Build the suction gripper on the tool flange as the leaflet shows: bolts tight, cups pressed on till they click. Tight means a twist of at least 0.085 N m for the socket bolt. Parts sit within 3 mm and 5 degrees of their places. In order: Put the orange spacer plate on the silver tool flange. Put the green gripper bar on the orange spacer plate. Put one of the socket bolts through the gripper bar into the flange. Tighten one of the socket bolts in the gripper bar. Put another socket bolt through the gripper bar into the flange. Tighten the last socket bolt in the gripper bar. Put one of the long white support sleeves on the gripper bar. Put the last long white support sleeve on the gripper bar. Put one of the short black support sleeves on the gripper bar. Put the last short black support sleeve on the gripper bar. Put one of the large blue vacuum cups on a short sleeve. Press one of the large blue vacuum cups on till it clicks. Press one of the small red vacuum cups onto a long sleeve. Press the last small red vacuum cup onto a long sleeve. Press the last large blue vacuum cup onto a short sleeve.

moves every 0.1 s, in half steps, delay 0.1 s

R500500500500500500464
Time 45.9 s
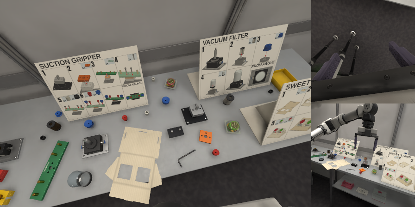C561 R589587231500600500580500560110e503557229

R497506505500498500500
R492514514500496500500
R485524527500492500500
R477534539500490500500
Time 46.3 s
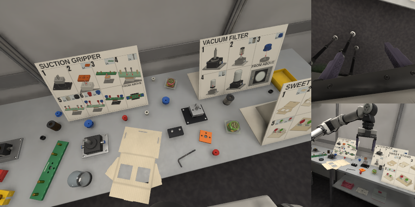C561 R589589233500600500579500561084e502557229

R469548551500486500500
R463558562500482500500
R459566571500478500500
R455568576500478500500
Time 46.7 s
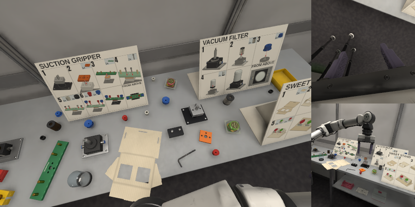C561 R582599244500600500572500570074e496563230

R455570576500478500500
R455570576500478500500
R455572576500478502500
R455572576500478502500
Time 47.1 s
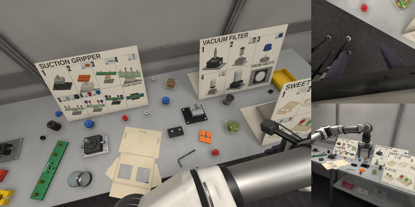C561 R573614260500600500560500580074e489570230

R455570576502478500500
R453570576502478500500
R453570576502478500500
R455570576500478500500
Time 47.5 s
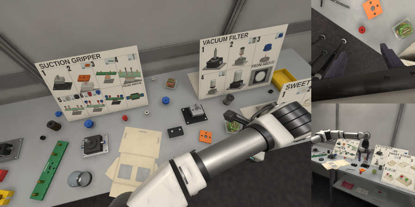C561 R564629276500600500547500589074e485578231

R459570571500478500500
R461568564500480502500
R471566550502482502500
R482562534502484500500
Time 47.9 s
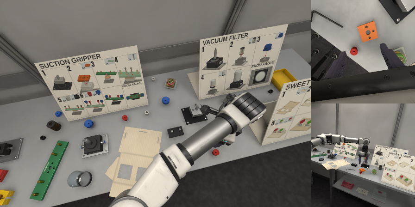C561 R555643290499600499533501594074e485586233

R491554516502488500500
R497540507
R500524502500498500500
hold
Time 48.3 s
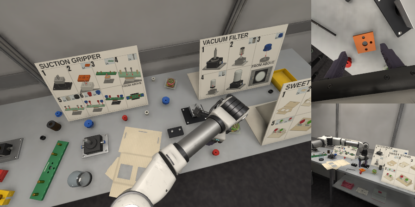C561 R554653293500600500526500597074e486591234

hold
hold
R500512500
R500526502
R501540504
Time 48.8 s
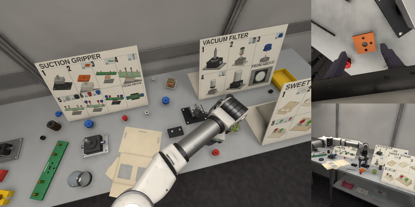C561 R554654293500600500526500597074e486592234

R501546506
R501542504
R502532502
R500516500
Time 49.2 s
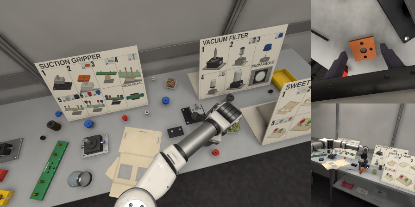C561 R554663294500600499526501597074e487596234

R500506500
hold
R500500500500500500460
R500500500500500500460
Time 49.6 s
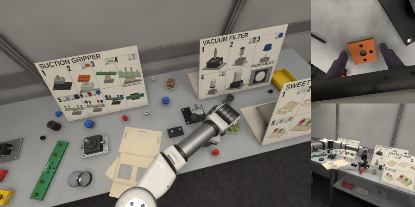C561 R554665294500600500526500597074e487597235

R500500500500500500460
R500500500500500500460
R500500500500500500460
R500500500500500500490
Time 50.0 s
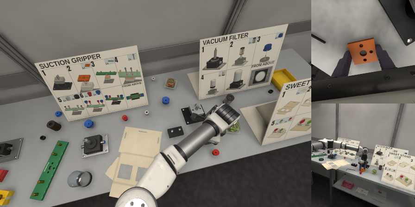C561 R554665294500600500526500597054e487598235

R500498500500500500490
R500486500500500500490
R500472498
R499452496502494500500
R494438491502488500500
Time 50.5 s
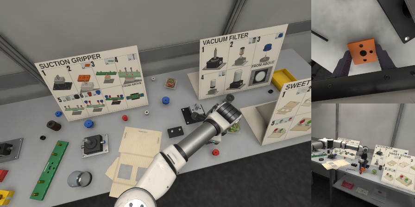C561 R554661294500600500526500597054e486596234

R483424477500482500500
R473420462498476500500
R468418451498474500500
R466424447500474500500
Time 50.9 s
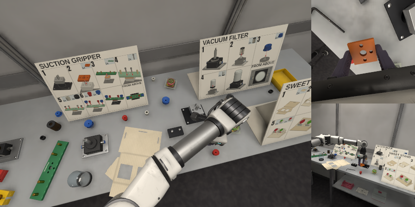C561 R549644287500600500509500600054e479586230

R468434451500476500500
R474446458498480500500
R480460471498486500500
R486474480498490500500
